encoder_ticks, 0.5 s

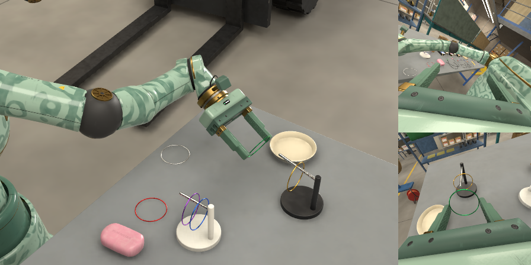R joints 81 20 -89 63 56 -115 -36, 682 -299 934, 48 -74 -47, -84 -55 1, 67. L joints 48 41 -25 121 -73 75 -42, 372 71 1172, -21 -98 -7, -91 17 38, 110. Torso joints 310. Camera 343 -1181 1746, 18 75 -64, 97 -24 -1
2966,2277,1034,2768,2681,737,1636,67,2590,2515,1768,3429,1215,2898,1568,110,310

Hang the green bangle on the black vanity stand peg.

2968,2263,1004,2723,2625,797,1610,64,2589,2515,1768,3429,1215,2899,1568,110,310
